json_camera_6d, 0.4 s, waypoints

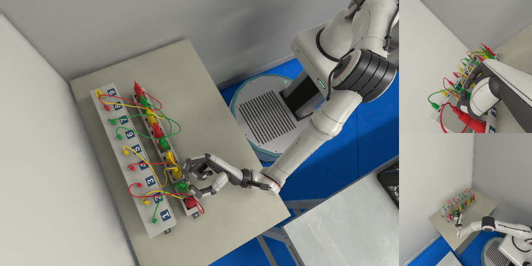R -47 170 741, -87 48 -13, -49 -86 15, 3, tips 29 49 155, 26 83 156, 9 64 89, -14 61 80, -31 59 72. Base. Camera 891, 7 -31 -95
{"arm": {"position": [-0.047, 0.170, 0.741], "rotation": [0.046, -0.194, -0.980, -0.491, -0.858, 0.147], "gripper": 0.003, "thumb": [0.029, 0.049, 0.155], "index": [0.026, 0.083, 0.156], "middle": [0.009, 0.064, 0.089], "ring": [-0.014, 0.061, 0.080], "little": [-0.031, 0.059, 0.072]}, "base": [0.000, 0.000, 0.000]}

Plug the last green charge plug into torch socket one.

{"arm": {"position": [-0.020, 0.152, 0.736], "rotation": [0.041, -0.198, -0.979, -0.490, -0.858, 0.153], "gripper": 0.019, "thumb": [0.025, 0.039, 0.155], "index": [0.024, 0.094, 0.156], "middle": [0.008, 0.063, 0.102], "ring": [-0.014, 0.058, 0.088], "little": [-0.030, 0.057, 0.080]}, "base": [0.000, 0.000, 0.000]}
